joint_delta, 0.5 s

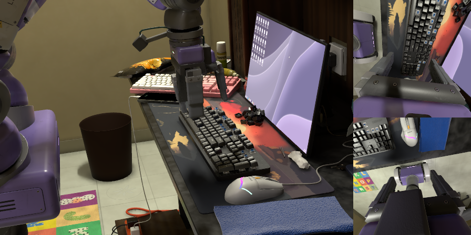R joints -30 30 -14 106 -16 51 28, 429 -70 226, 0 0 -100, 0 -100 0, 94. L joints 1 38 5 102 -39 39 -58, 507 166 144, 15 0 -99, 99 1 15, 94. Torso joints 204. Camera 221 -1168 608, 15 93 -35, 98 -19 -8

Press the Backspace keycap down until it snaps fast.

done
